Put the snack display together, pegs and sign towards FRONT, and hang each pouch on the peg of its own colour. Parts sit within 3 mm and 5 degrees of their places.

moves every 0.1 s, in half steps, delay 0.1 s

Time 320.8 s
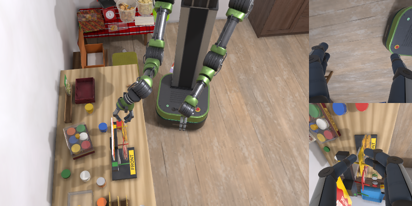C556 R462819442483597481597520515014t500484645i512516646m488515647e504796535 L553893487500600500513500599126t500575645i512426647m488426647e592809540

R518436576t500497500
R482460588505500497500
R441488595508502494500
R404512597510502493500
R386526592510502493500
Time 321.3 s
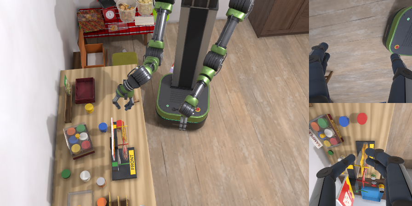C556 R460810456485597484597518515020t500480646i512518647m488518647e503802540 L553893487500600500513500599126t500575645i512426647m488426647e592809540

R379532591508502494500
R378534587508502494500
R378534587508502494500
R379534586508500494500
R380536588506500495500
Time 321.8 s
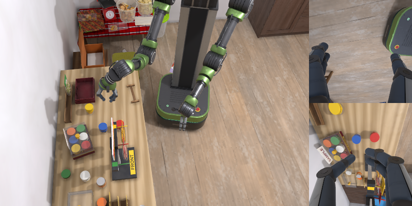C556 R437817473489599490598512515020t500480646i512518647m488518647e491808549 L553893487500600500513500599126t500575645i512426647m488426647e592809540

R378536589506500495500
R378536589506500495500
R379536591506502495500
R381536590506502495500
R382536592
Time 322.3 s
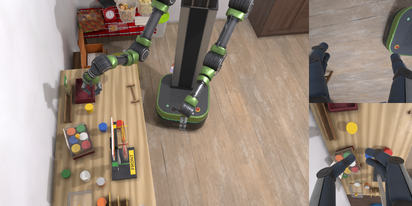C556 R413824489493600494599507515020t500480646i512518647m488518647e480810557 L553893487500600500513500599126t500575645i512426647m488426647e592809540

R382536592505500496500
R383536593505500496500
R384536595505500496500
R384536597505500497500
R386534596504500498500
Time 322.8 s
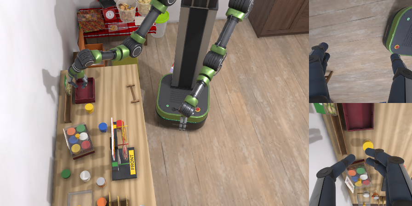C556 R390832506497600498599503515020t500480646i512518647m488518647e469809565 L553893487500600500513500599126t500575645i512426647m488426647e592809540

R389534597504500498500
R394532595503500496500
R403530590
R421522575
R442518559502500499500
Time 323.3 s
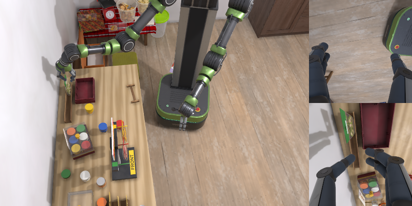C556 R369839524500600500599500515020t500480646i512518647m488518647e458805572 L553893487500600500513500599126t500575645i512426647m488426647e592809540

R464508537
hold
hold
hold
hold
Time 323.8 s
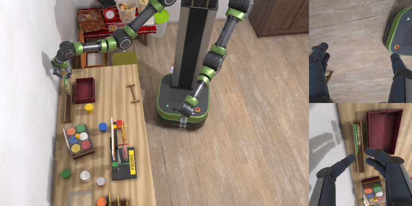C556 R363841529500600501599500515020t500480646i512518647m488518647e453802575 L553893487500600500513500599126t500575645i512426647m488426647e593809540

hold
hold
hold
R503500501
R497510499
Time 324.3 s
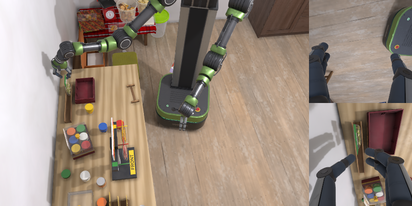C556 R363841529500600501599500515020t500480646i512518647m488518647e453802575 L553893487500600500513500599126t500575645i512426647m488426647e592809540

R493524499
R488542497
R486554498
R490558498
R496554500
